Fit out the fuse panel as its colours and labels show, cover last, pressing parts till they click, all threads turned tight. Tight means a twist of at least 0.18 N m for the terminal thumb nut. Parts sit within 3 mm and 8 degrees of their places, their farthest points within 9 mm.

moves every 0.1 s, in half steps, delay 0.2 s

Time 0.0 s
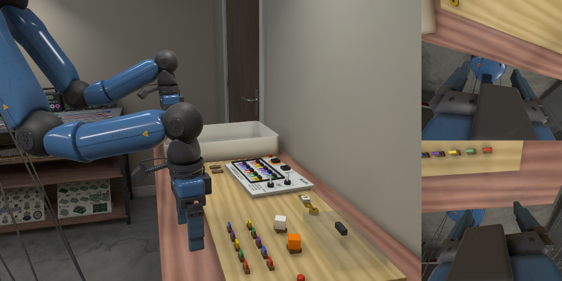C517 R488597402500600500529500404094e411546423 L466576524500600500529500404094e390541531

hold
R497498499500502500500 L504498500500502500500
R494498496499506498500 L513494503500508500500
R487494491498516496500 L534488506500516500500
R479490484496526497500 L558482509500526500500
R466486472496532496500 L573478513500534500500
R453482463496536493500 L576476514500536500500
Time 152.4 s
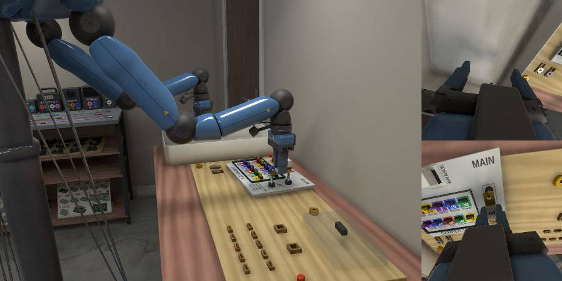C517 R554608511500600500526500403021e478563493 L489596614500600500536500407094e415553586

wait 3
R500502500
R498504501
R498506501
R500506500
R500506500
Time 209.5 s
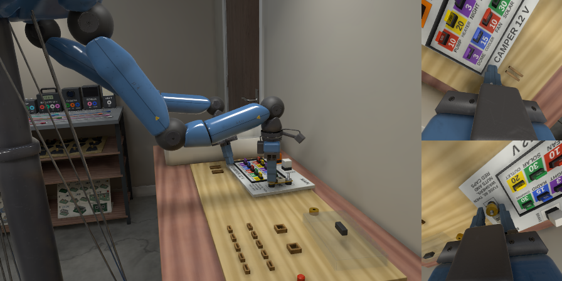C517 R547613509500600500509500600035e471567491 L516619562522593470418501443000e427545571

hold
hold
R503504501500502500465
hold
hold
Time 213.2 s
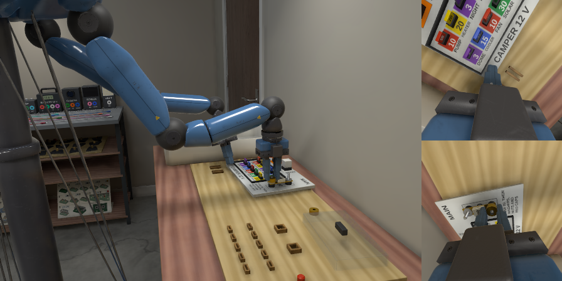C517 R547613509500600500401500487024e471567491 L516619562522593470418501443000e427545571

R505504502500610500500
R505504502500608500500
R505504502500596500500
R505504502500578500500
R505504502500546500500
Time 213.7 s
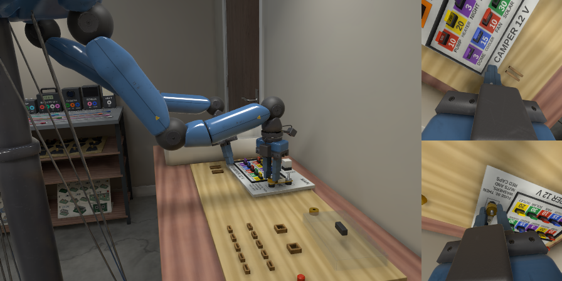C517 R547613509500600500437500578024e471567491 L516619562522593470418501443000e427545571

R505504502500516500500
hold
R505504502500500500500
R505504502500500500510
hold
hold
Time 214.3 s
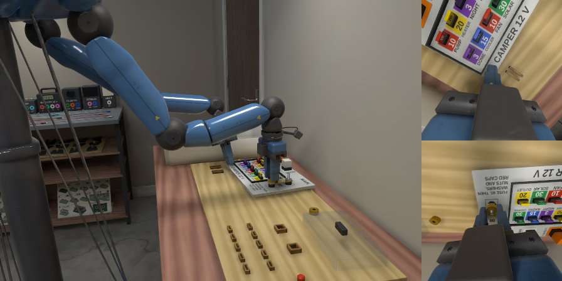C517 R547613509500600500462500593024e471567491 L516619562522593470418501443000e427545571

hold
R503502501500498500500
R503502501500478500500
R503504501500452500500
R503504501500424500500
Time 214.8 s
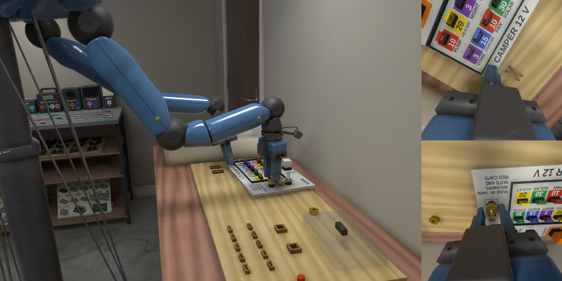C517 R547613509500600500460500592034e471567491 L516619562522593470418501443000e427545571

R504502500500404500500
R504502500498394501500
R504502500498390501500
R503504501501390502500
R503504501501390502500
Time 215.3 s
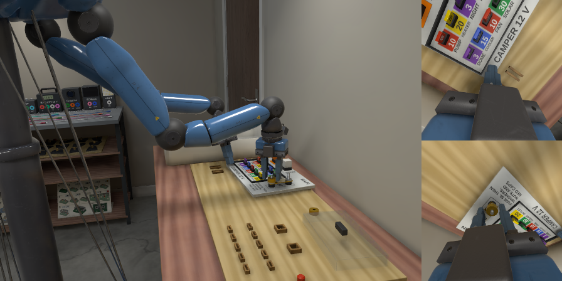C517 R547613509501600500410501543034e471567491 L516619562522593470418501443000e427545571

R504502500500390500500
R505502502500390500500
R504502503500390500500
R503502501500390500500
R504504500500390500500
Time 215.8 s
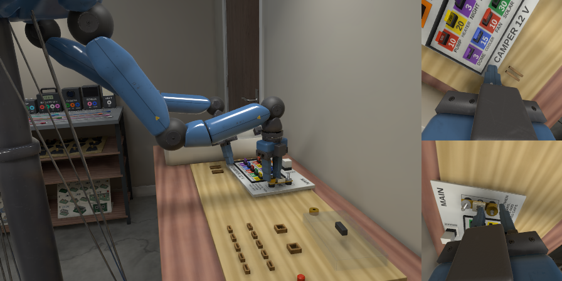C517 R547613509500600500424500435034e471567491 L516619562522593470418501443000e427545571

R504504500498392501500
R503502501498392501500
R503502501500390500500
R504504500500390500500
R504504500500390500500
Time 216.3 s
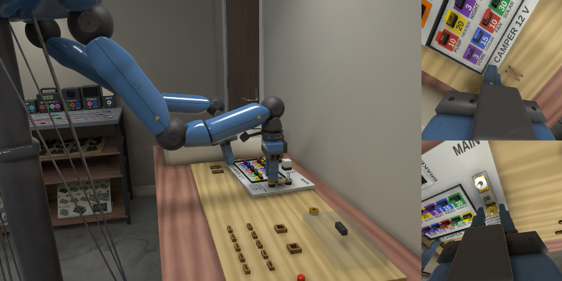C517 R547613509500600500518500402034e471567491 L516619562522593470418501443000e427545571

R504502503500390500500
R504502503500390500500
R504504500498390501500
R504504500498390501500
R503502501500390500500
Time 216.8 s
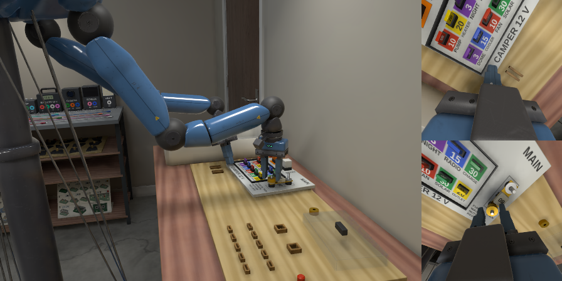C517 R547613509500600500594500466034e471567491 L516619562522593470418501443000e427545571

R503502501500390500500
R504502500500392500500
R505502502500392500500
R505504502500406500500
R503504501500428500500
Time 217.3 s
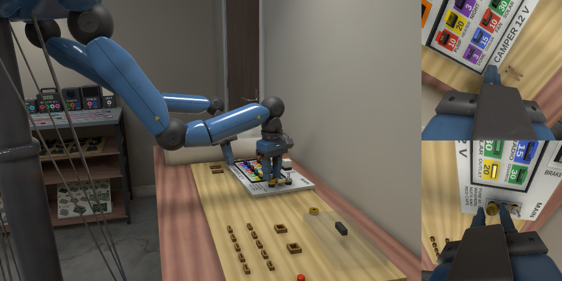C517 R547613509500600500583500556034e471567491 L516619562522593470418501443000e427545571

R503502501500458500500
R503502501500484500500
hold
R504504500
R504504500498500501466
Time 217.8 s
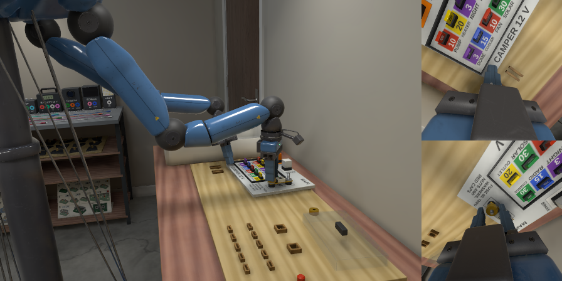C517 R547613509501600501540499592034e471568491 L516619562522593470418501443000e427545571

hold
hold
hold
hold
hold
hold
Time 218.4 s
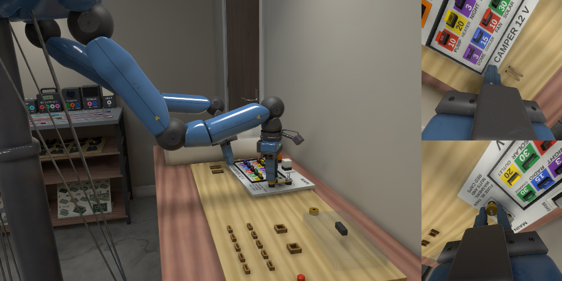C517 R547613509500600500540500592025e471567491 L516619562522593470418501443000e427545571

hold
R505502502501520502500
R505502502501544502500
R504504500500572500500
R504504500500596500500
R504504500500606500500
R504504503500604500500
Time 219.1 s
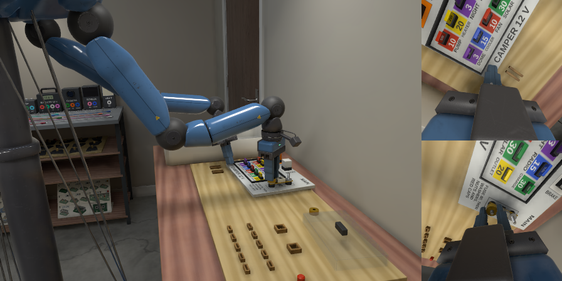C517 R547613509500600500560500580024e471567491 L516619562522593470418501443000e427545571

R504504503500582500500
R505502502500554500500
R504502500500528500500
hold
hold
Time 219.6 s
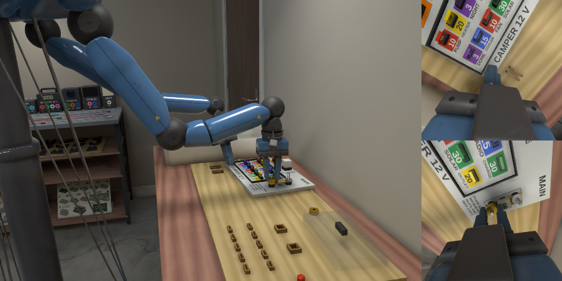C517 R547613509500600500600500503024e471567492 L516619562522593470418501443000e427545571

R505502502500518500500
R504502503500542500500
R504502503500572500500
R504504500500596500500
R504504500500606500500
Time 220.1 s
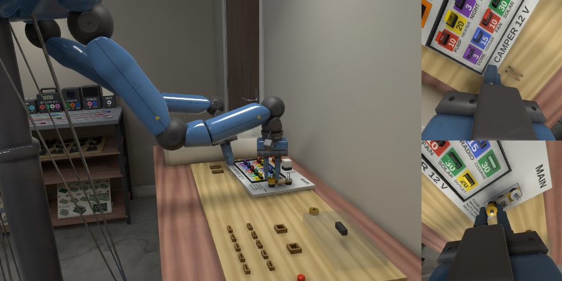C517 R547613509500600500599500483024e471567491 L516619562522593470418501443000e427545571

R504504500500604500500
R504502500500582500500
R504502503500554500500
R504502503500528500500
hold
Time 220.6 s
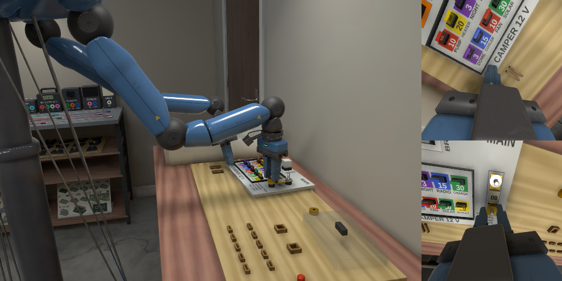C517 R547613509500600500549500413024e471567491 L516619562522593470418501443000e427545571

hold
R504502500500518500500
R504502500500542500500
R504502500500572500500
R503502501500596500500
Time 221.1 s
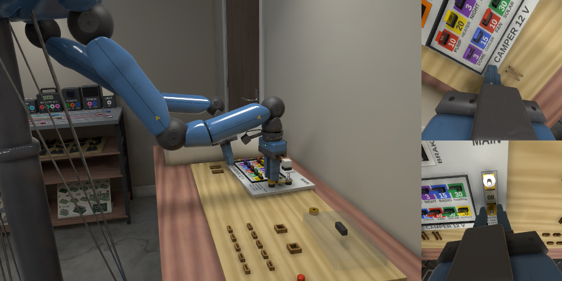C517 R547613509500600500536500407025e471567491 L516619562522593470418501443000e427545571

R503504501500608500500
R504504503500606500500
R503504501501586502500
R504502500501560502500
R504502500500532500500
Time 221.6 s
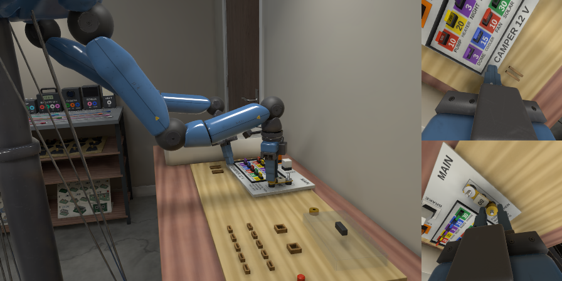C517 R547613509501600500452500412027e471567491 L516619562522593470418501443000e427545571

hold
hold
R504502503501500502514
hold
hold
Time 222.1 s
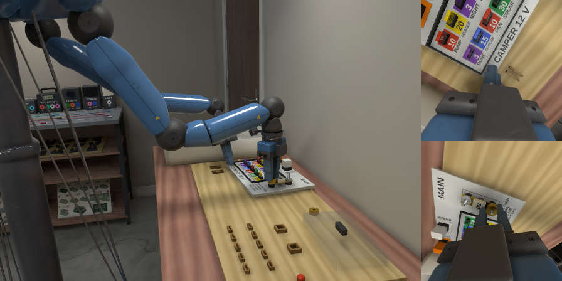C517 R547613509500600500430500429025e471567491 L516619562522593470418501443000e427545571

hold
R504502500
R504496500
R504490498
R507486492
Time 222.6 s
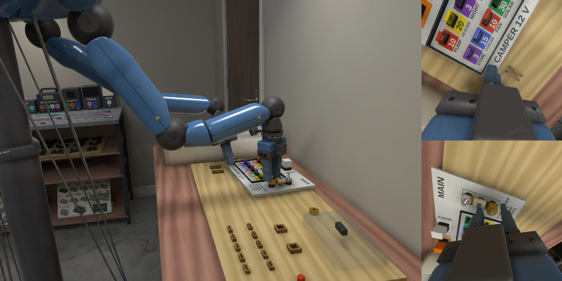C517 R547613509500600500430500429039e471567491 L516619562522593470418501443000e427545571

R515486481500496500500
R529492459500490500500
R540500436500482500500
R550506420498474501500
R552510412498470501500
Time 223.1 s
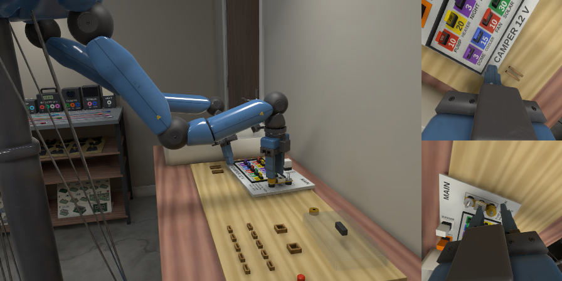C517 R550609504500600501432501426039e473566490 L516619562522593470418501443000e427545571

R556518410500468500500
R556530410500468500500
R550540417500474500500
R545542429499480498500
R532532451499486498500
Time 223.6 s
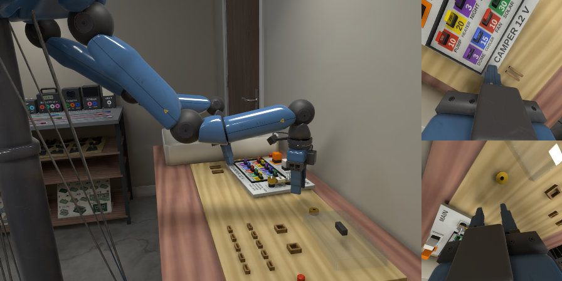C517 R564613480500600501455500411039e485558481 L516619562522593470418501443000e427545571

R518518473
R509510491498498501500
hold
hold
hold
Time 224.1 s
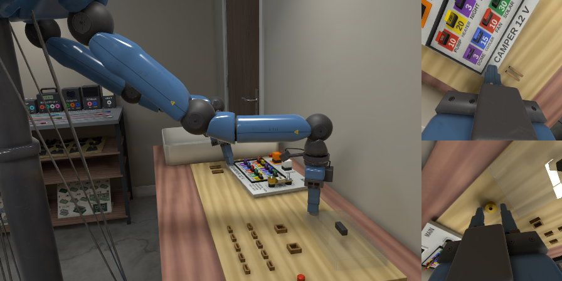C517 R570619468500600500465500406039e492551475 L516619562522593470418501443000e427545571

hold
hold
R505506502
R508510503500500500500
R508514503
R504516503
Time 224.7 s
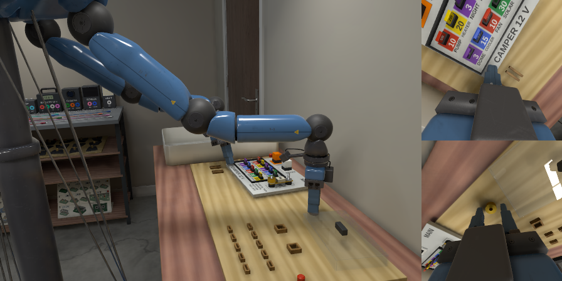C517 R571620468500600500465500406039e492551475 L516619562522593470418501443000e427545571

R504514503
R504512503
hold
R504504500
hold
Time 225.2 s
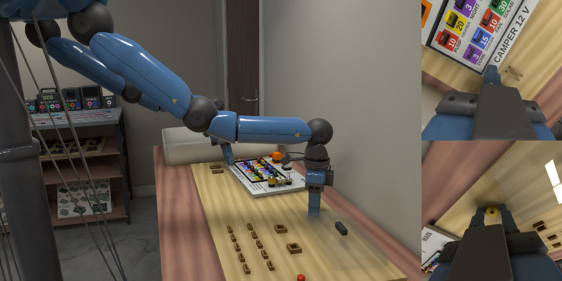C517 R571622469500600500466500406039e493550475 L516619562522593470418501443000e427545571

hold
R503504501500500500461
hold
hold
hold
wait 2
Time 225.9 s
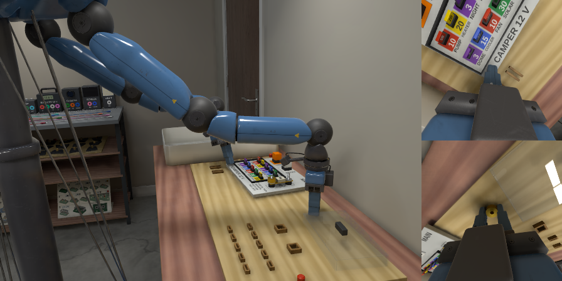C517 R571622468500600500466500406026e493550475 L516619562522593470418501443000e427545571

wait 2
R503498505500498500500
R502490513500494500500
R499476530500486500500
R494462547500478500500
R491452567499470503500
R487450582499466503500
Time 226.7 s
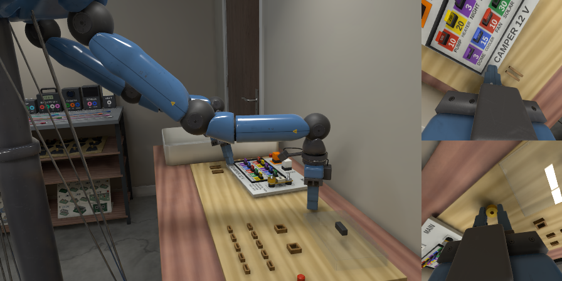C517 R570618473501600500473501404026e491552477 L516619562522593470418501443000e427545571

R485456597500464500500
R483470602501462502500
R485484597501462502500
R486496589501464502500
R489504572500468500500
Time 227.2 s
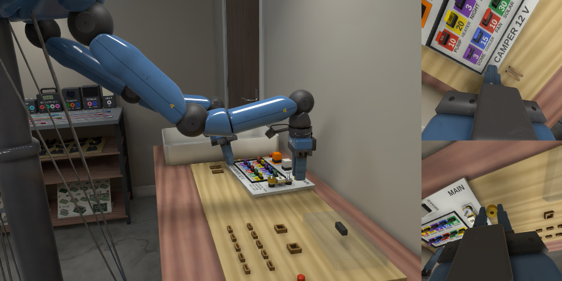C517 R565606497500600500506500400026e487556487 L516619562522593470418501443000e427545571

R493508555500474500500
R498510532501484502500
R502510517501488502500
R504508507500476500500
R504504503500456500500
